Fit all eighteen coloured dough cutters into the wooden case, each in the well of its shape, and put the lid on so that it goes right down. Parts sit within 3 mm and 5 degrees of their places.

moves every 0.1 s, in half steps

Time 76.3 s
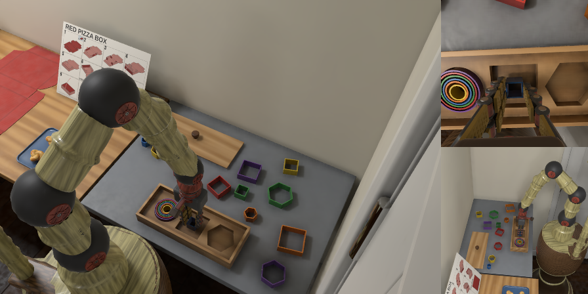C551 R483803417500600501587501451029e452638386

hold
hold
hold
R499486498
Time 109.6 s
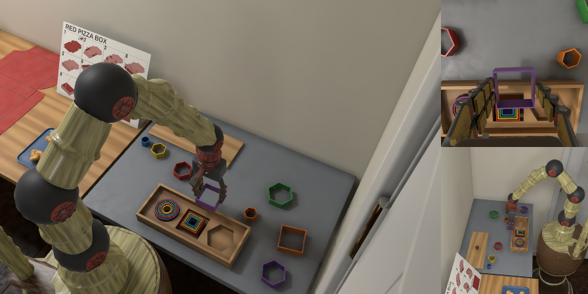C551 R495787430501600501588500453069e451635386

R433502428498504501500
R437506432498504501500
R453516448
R471522468
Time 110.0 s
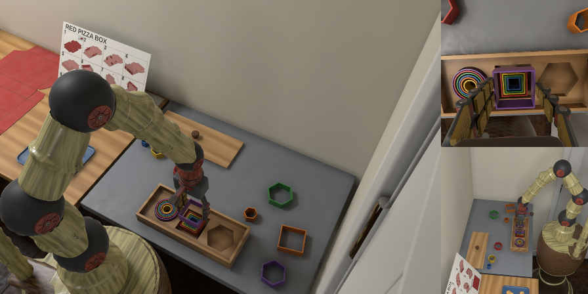C551 R483790418501600501587500451069e443632378

R488520486
R495514496
R499506498
hold
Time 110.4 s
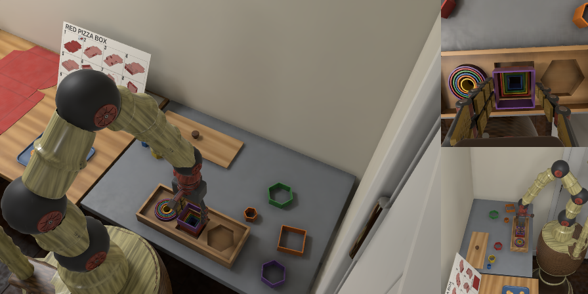C551 R483793417500600500587500451069e445633380

R498498496
R499498498
hold
hold
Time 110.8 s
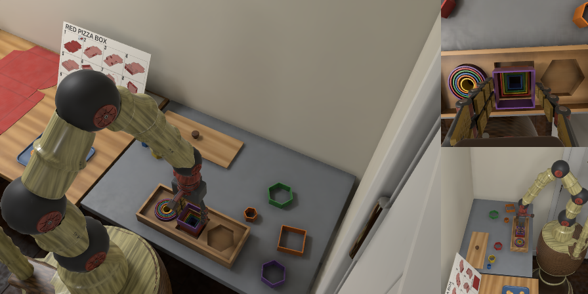C551 R482793417500600500587500451069e445634380

hold
hold
hold
R501498497
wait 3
